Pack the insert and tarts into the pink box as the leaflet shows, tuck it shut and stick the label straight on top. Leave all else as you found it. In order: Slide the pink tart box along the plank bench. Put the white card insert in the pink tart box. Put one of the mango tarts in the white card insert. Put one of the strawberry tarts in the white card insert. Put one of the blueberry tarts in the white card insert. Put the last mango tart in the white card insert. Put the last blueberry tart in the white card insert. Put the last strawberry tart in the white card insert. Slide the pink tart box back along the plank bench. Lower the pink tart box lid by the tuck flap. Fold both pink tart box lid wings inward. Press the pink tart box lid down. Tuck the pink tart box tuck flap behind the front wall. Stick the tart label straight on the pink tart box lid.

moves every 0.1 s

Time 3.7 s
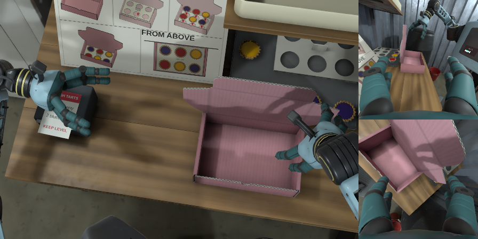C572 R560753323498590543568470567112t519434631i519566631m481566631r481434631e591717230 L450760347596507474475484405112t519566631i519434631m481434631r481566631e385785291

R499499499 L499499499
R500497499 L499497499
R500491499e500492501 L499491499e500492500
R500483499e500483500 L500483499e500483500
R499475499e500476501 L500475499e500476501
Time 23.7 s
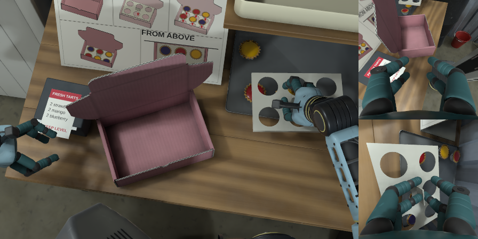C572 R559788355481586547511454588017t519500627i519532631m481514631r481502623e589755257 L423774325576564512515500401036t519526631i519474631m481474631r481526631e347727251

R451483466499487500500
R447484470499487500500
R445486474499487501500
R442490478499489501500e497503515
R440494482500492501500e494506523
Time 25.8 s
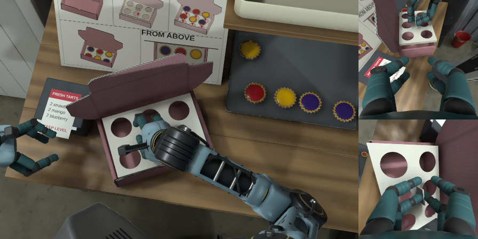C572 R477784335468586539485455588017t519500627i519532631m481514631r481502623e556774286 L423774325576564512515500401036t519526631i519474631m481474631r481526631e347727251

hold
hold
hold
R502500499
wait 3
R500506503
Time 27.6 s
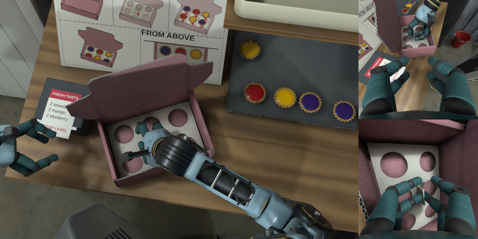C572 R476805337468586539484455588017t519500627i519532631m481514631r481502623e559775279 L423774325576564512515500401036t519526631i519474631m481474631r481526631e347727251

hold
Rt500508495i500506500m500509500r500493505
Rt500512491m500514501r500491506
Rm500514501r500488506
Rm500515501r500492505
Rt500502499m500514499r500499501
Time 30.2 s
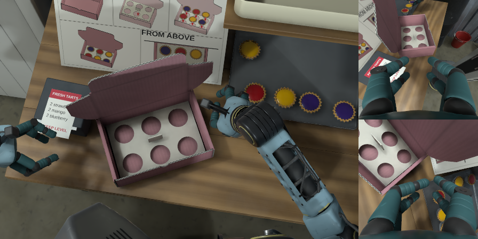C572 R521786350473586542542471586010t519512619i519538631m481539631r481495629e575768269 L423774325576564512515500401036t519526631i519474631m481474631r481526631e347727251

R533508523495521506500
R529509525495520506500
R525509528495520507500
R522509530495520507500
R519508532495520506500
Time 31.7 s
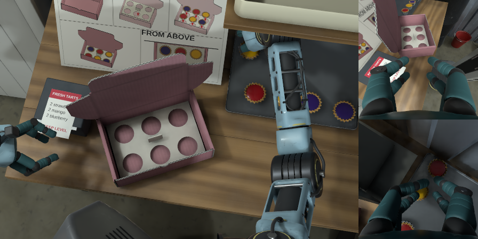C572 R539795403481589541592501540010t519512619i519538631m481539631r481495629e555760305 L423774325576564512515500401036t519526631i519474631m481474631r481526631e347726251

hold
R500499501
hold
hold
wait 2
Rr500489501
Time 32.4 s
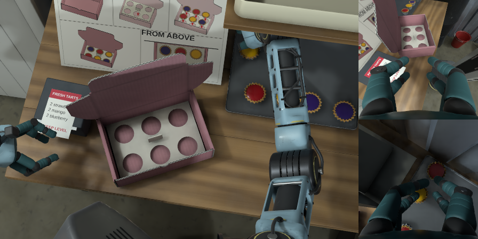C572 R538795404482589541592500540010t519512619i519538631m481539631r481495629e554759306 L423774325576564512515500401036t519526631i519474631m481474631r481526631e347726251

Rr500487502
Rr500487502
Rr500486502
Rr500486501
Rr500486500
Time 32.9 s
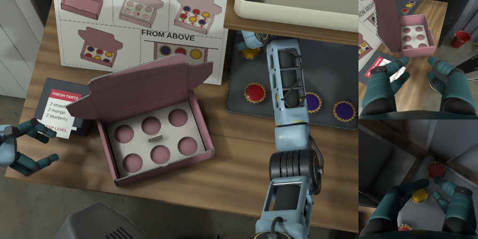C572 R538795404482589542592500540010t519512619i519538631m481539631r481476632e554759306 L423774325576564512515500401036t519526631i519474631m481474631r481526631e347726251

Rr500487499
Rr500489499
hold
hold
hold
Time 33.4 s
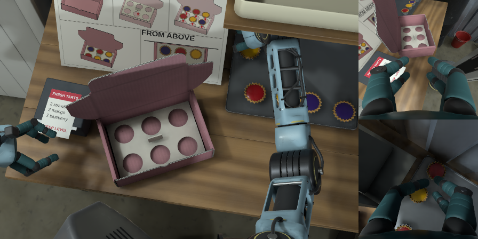C572 R539795404482589542592500540010t519512619i519538631m481539631r481462631e554759306 L423774325576564512515500401036t519526631i519474631m481474631r481526631e347726251

R501505498
R502512497
R502518496
R501520497
R501519498
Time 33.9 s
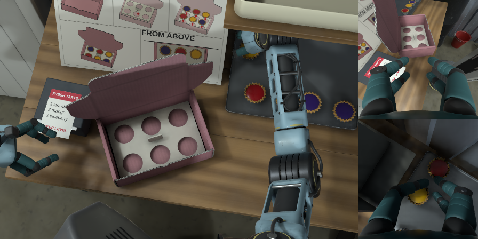C572 R539801404482589541592500540010t519512619i519538631m481539631r481462631e553761305 L423774325576564512515500401036t519526631i519474631m481474631r481526631e347726251

R500516498
R500510498
hold
hold
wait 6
Rm500491500r500506500
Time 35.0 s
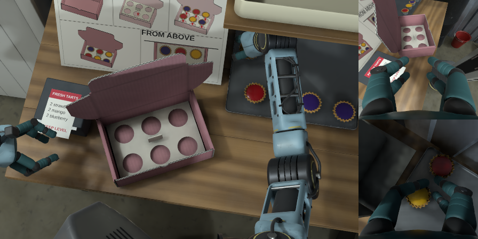C572 R539805403482589542592500540010t519512619i519538631m481539631r481462631e553762304 L423774325576564512515500401036t519526631i519474631m481474631r481526631e347726251

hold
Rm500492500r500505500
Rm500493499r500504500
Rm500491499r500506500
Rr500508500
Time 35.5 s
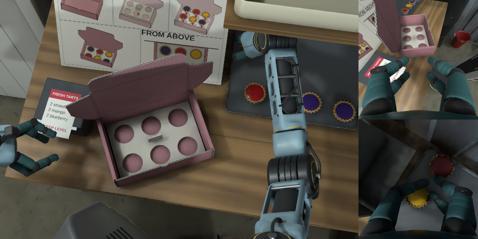C572 R539805403482589542592500540010t519512619i519538631m481532631r481464631e553762304 L423774325576564512515500401036t519526631i519474631m481474631r481526631e347726251

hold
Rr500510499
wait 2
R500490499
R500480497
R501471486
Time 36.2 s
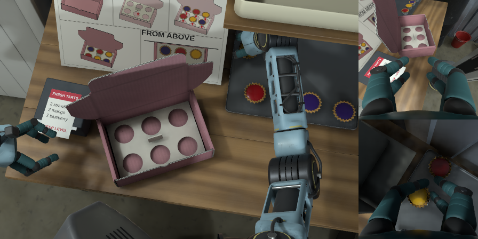C572 R539800403482589542592500540010t519512619i519538631m481528631r481470631e553762304 L423774325576564512515500401036t519526631i519474631m481474631r481526631e347726251

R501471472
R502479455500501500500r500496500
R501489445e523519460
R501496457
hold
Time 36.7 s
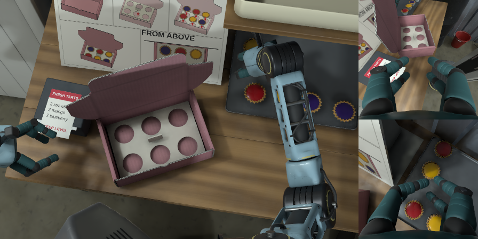C572 R539793385483589543592499538010t519512619i519538631m481524631r481468631e561768291 L423774325576564512515501401036t519526631i519474631m481474631r481526631e347726251

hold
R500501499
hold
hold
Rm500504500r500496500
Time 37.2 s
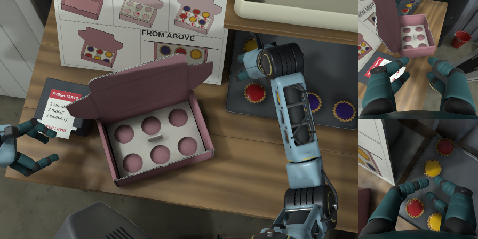C572 R539794385482589542592500539010t519512619i519538631m481524631r481468631e562769290 L423774325576564512515500401036t519526631i519474631m481474631r481526631e347726251

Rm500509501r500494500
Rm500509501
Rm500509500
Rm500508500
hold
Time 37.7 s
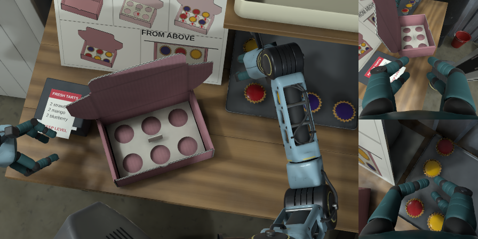C572 R539794385482589542592500539010t519512619i519538631m481536631r481462631e562769290 L423774325576564512515500401036t519526631i519474631m481474631r481526631e347726251

Rm500503500
hold
hold
R501500506500501500500
R502501514500503500500
R504502526500505500500
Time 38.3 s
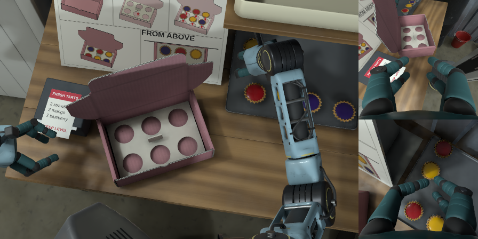C572 R539794388483589542593500537010t519512619i519538631m481538631r481462631e561768292 L423774325576564512515500401036t519526631i519474631m481474631r481526631e347726251

R506504536501507500500
R506506541501508500500
R506510540501508500500
R504515528
R503519515501503499500
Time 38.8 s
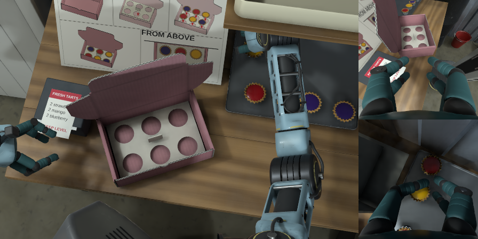C572 R542799404487589543596501528010t519512619i519538631m481538631r481462631e554761304 L423774326576564512515500401036t519526631i519474631m481474631r481526631e347726251

R502519505501502499500
R501518500
R501512499
hold
hold
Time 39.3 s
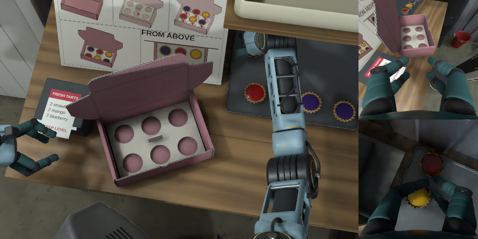C572 R542805405488589544596500526010t519512619i519538631m481538631r481462631e552762304 L423774325576564512515500401036t519526631i519474631m481474631r481526631e347726251

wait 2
Rm500492500r500505500
hold
Rm500492500
R500499499m500492499r500505500
Rm500491499r500507500
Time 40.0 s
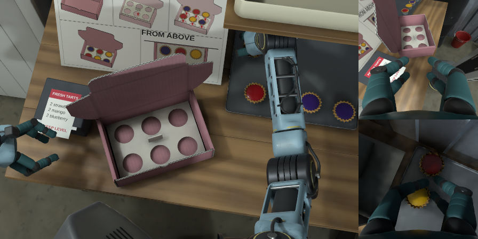C572 R542805405488589544596500526010t519512619i519538631m481533631r481464631e552762304 L423774325576564512515500401036t519526631i519474631m481474631r481526631e347726251

hold
hold
Rr500508500
Rr500509499
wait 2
R500489499
R500479497
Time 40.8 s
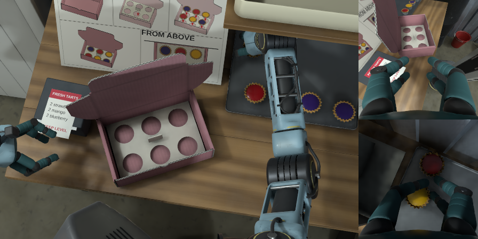C572 R542804405488589544596500526010t519512619i519538631m481532631r481465631e553762304 L423774325576564512515500401036t519526631i519474631m481474631r481526631e347726251

R501471485
R501471470
R501479453
R501488442
R499494435e523520452
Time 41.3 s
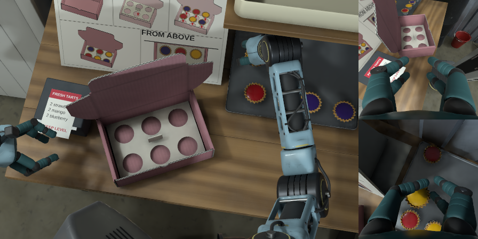C572 R542794391489589545597499526010t519512619i519538631m481532631r481465631e559768294 L423774325576564512515500401036t519526631i519474631m481474631r481526631e347726251

R495495434499499500500
R487492436
R479488439
R470485444499499501500
R462484450
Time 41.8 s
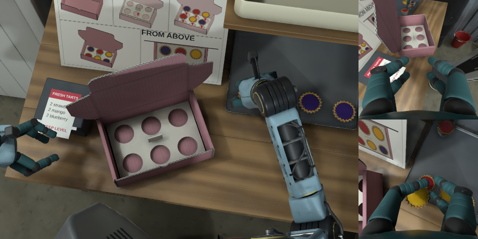C572 R535789363488588545596499527010t519512619i519538631m481532631r481465631e564774274 L423774325576564512515500401036t519526631i519474631m481474631r481526631e347727251

R454484456498498501500
R449484463
R445486467
R442489471499499500500e476507513
R440492473e472506515
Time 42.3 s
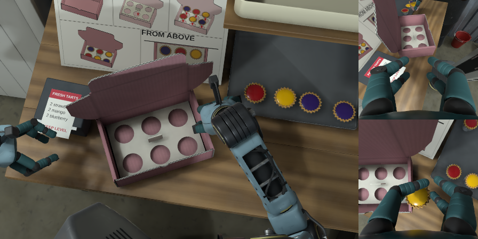C572 R512783347488589544596499528010t519512619i519538631m481532631r481465631e557778273 L423774325576564512515500401036t519526631i519474631m481474631r481526631e347727252

R439495476e468506516
R438497477500499501500
R441500479
R452506483
R467511488
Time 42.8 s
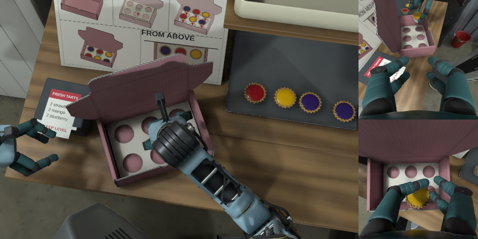C572 R485783338488589544596499529010t519512619i519538631m481532631r481465631e542780279 L423774325576564512515500401036t519526631i519474631m481474631r481526631e347727252

R483510492
R494506496
hold
hold
hold
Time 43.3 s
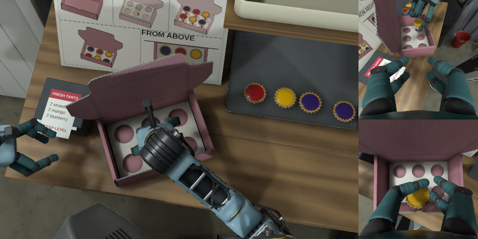C572 R481786337487589544596500529010t519512619i519538631m481532631r481465631e540781278 L423774325576564512515500401036t519526631i519474631m481474631r481526631e347727251

R502508498
R503518497500499500500
R504528496e516502486
R504533495e517501485
R504531496
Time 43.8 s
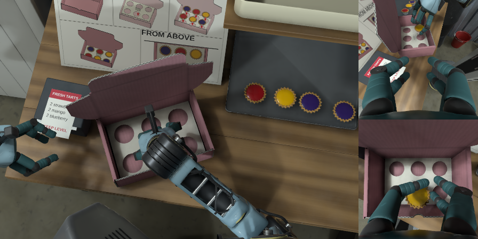C572 R481794336487589544595500530010t519512619i519538631m481532631r481465631e544781273 L423774325576564512515500401036t519526631i519474631m481474631r481526631e347727251

R503526497
R502522497
R501518498
R501512498
hold
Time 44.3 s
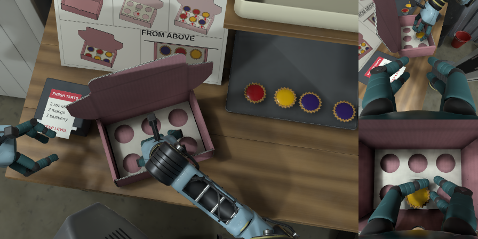C572 R482804335487589543595500530010t519512619i519538631m481532631r481465631e547782269 L423774325576564512515500401036t519526631i519474631m481474631r481526631e347727251

hold
R501500499
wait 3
Rm500509500r500495500
Rm500510500r500492500
Rm500510500r500491500
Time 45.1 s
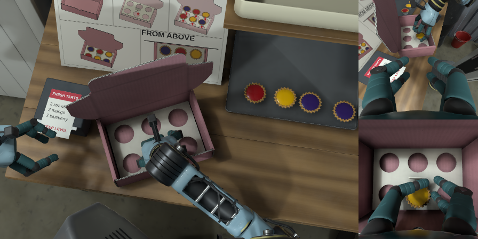C572 R482804335487589543595500530010t519512619i519538631m481537632r481462631e547782269 L423774325576564512515500401036t519526631i519474631m481474631r481526631e347727251

Rm500504500r500497500
Rm500499500r500502500
Rm500497500
Rr500503500
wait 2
R501491499
R501481500
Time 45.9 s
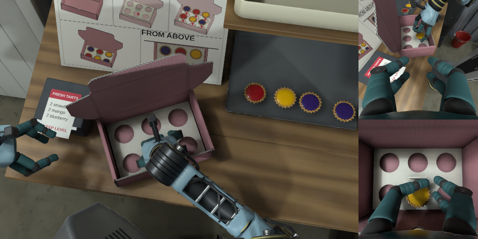C572 R482804335487589543595500530010t519512619i519538631m481539632r481461631e547782269 L423774325576564512515500401036t519526631i519474631m481474631r481526631e347727251

R500467501
R502457502e487498521
R509452505e491496523
R521454509501500500500e498495522
R537468514502500501500e513494510
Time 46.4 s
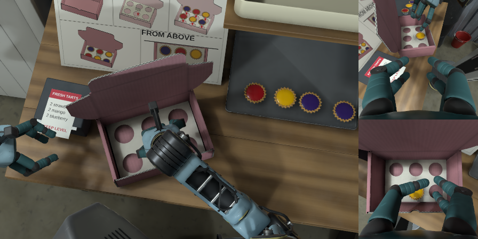C572 R485786337486589544595500530010t519512619i519538631m481539632r481461631e544781276 L423774325576564512515500401036t519526631i519474631m481474631r481526631e347727252

R550484518503500501500e528495497
R557496521503500501500e537493487
R559502522504501500500e538492483
R558507524504501500500
R556510526504500501500
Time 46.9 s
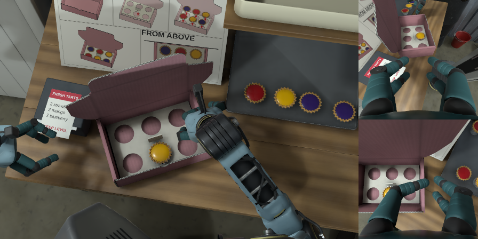C572 R508783346485586548595500530010t519512619i519538631m481539632r481461631e558778271 L423774325576564512515500401036t519526631i519474631m481474631r481526631e347727251

R554512529504500501500
R552513532505500501500
R548514537505501501500
R543514542505501501500
R537513548504501500500
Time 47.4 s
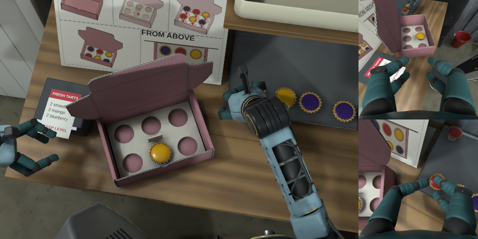C572 R531789361483583553595501530010t519512619i519538631m481539632r481461631e567774268 L423774325576564512515501401036t519526631i519474631m481474631r481526631e347727251

R532512551504500500500
R523509555
R516506558503501500500
R508503560
R504502561502501500500
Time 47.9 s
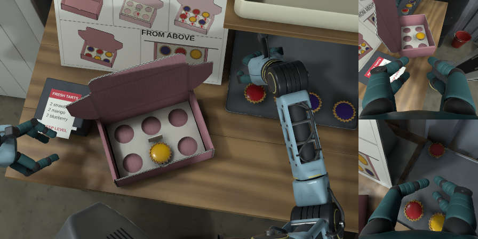C572 R541793387482581556595500530010t519512619i519538631m481539632r481461631e564771284 L423774325576564512515501401036t519526631i519474631m481474631r481526631e347726251

R502501562502500500500
R501501561
R501500558502500500500
R501499552
R500499539
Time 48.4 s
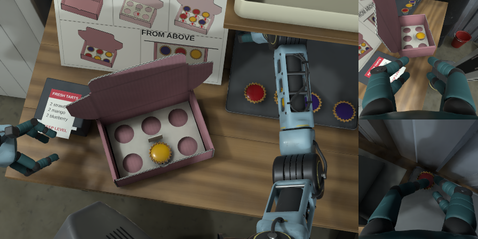C572 R543794414481580556595501530010t519512619i519538631m481539632r481461631e554759306 L423774325576564512515500401036t519526631i519474631m481474631r481526631e347726251

R499498526
R499498513
hold
R499499500
hold
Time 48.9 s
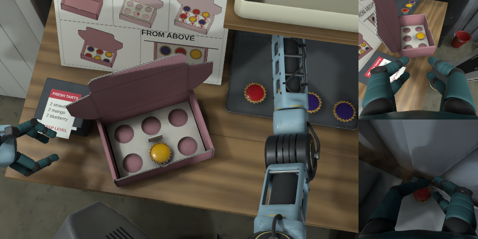C572 R543794421482580557595500530010t519512619i519538631m481539632r481461631e551753312 L423774325576564512515500401036t519526631i519474631m481474631r481526631e347726251

hold
Ri500492500m500510500r500508500
Ri500489500m500512500r500515500
Rm500512500r500514500
Rm500509500r500513500
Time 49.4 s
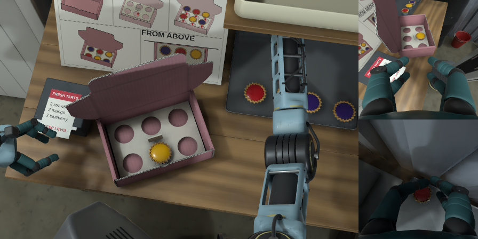C572 R543794421482580557595500530002t519512619i519529631m481549632r481472632e550753312 L423774325576564512515500401036t519526631i519474631m481474631r481526631e347726251

Rm500508500r500513500
Rm500508500
Rm500508499r500506499
hold
hold
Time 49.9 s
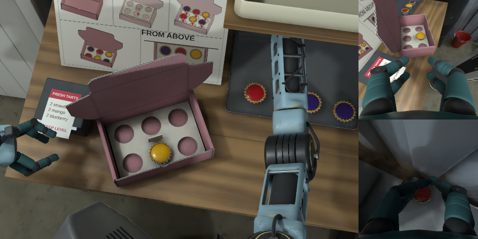C572 R543794421482580557595500530000t519512619i519527631m481560631r481485631e550753312 L423774325576564512515500401036t519526631i519474631m481474631r481526631e347726251

R496505499
R492511499
R491517499
R493520499
R497520499
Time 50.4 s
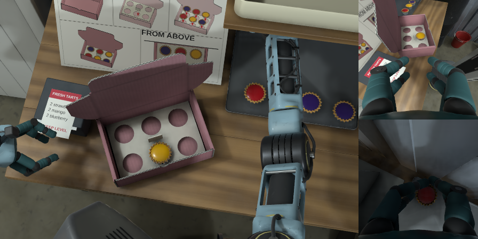C572 R540799421482580557595500530000t519512619i519527631m481561631r481485631e548753313 L423774325576564512515500401036t519526631i519474631m481474631r481526631e347726251

R499517498
R500510498
hold
hold
hold
Rm500497500r500504501
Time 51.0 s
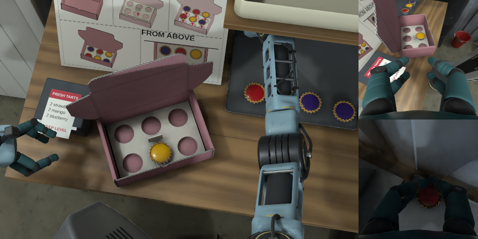C572 R540804421482580557595500530000t519512619i519527631m481561631r481485631e547753313 L423774325576564512515500401036t519526631i519474631m481474631r481526631e347726251

hold
Rm500497500
Rm500496500r500505500
Rm500496500
Rm500495501r500507499
Rm500493501r500508497
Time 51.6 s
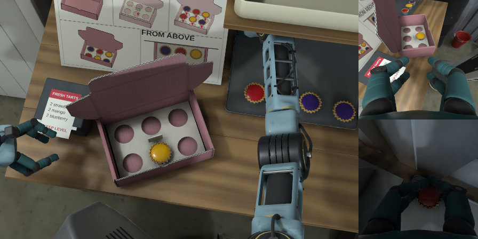C572 R540804421482580557595500530000t519512619i519527631m481558631r481490632e547753313 L423774325576564512515500401036t519526631i519474631m481474631r481526631e347726251

Rr500509496
hold
Rm500492501r500509496
hold
hold
R500490499
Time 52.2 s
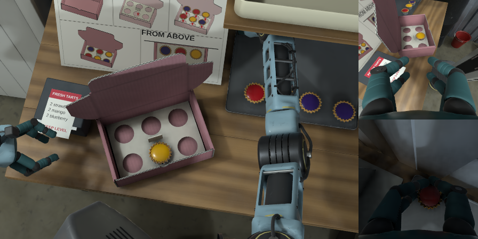C572 R540804421482580557595500530000t519512619i519527631m481558630r481491631e547753313 L423774325576564512515500401036t519526631i519474631m481474631r481526631e347726251

R500480497
R501472488
R501470475e521517480
R502478460501499500500
R502488447500497500500
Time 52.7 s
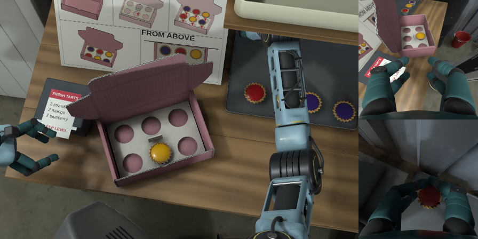C572 R540794412482580558595499530000t519512619i519527631m481558630r481491631e554759306 L423774325576564512515500401036t519526631i519474631m481474631r481526631e347726251

R502496440
R502498437499497501500
R501499437499497501500
R501499437499497501500
R497498438499496500500
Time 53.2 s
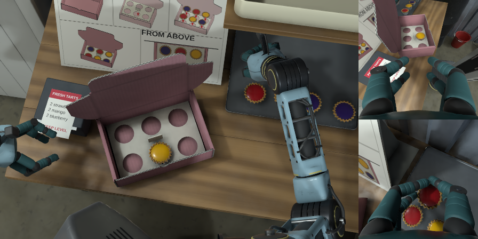C572 R540792384480579557594499534000t519512619i519527631m481558630r481491631e565770283 L423774325576564512515500401036t519526631i519474631m481474631r481526631e347726251

R492496439499494500500
R484493442499491500500
R476490445499489501500
R470488449499488501500e510499472
R465487452499487500500
